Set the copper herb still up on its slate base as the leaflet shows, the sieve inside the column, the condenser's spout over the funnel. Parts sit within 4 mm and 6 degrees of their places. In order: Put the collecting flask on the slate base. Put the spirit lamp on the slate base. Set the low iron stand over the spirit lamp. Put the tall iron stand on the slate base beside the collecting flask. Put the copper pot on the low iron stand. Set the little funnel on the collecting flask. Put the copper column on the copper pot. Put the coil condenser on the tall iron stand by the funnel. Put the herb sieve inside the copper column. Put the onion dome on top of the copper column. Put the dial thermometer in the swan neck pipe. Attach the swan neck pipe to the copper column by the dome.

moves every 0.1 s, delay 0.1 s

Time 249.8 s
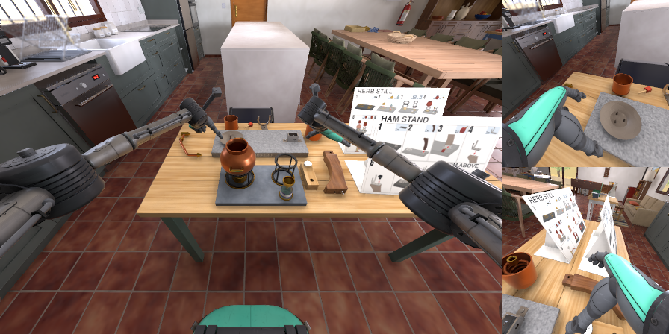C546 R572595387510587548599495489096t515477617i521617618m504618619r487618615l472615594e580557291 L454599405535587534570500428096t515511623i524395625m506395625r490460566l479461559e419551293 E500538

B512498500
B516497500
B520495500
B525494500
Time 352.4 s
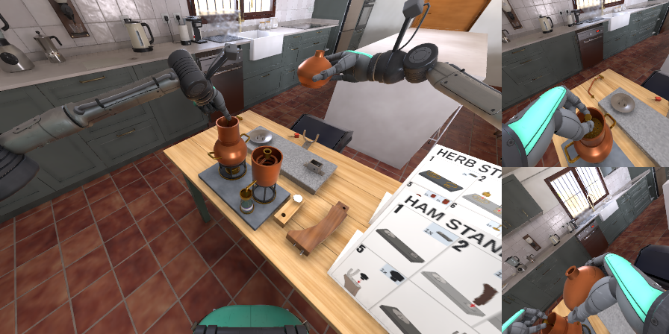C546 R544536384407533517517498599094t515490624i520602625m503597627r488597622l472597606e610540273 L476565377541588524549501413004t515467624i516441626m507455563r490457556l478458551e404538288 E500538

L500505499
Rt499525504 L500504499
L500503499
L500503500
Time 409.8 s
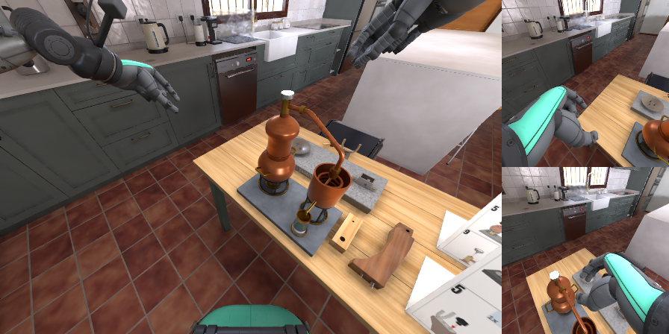C546 R547518340447584512521500598027t515525624i523568625m506568625r490540566l478539560e618528262 L445547359554583513524500403034t515487625i515420625m507457574r490460566l479461560e378526260 E500538

hold
hold
hold
hold
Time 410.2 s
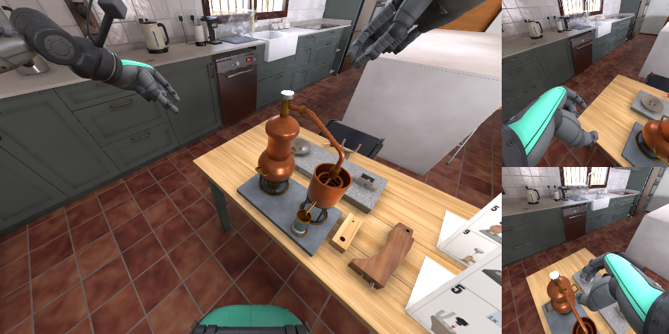C546 R547518340447584512521500598027t515525624i523568625m506568625r490540566l478539560e618528262 L445547359554583513524500403034t515487625i515420625m507457574r490460566l479461560e378526260 E500538

done
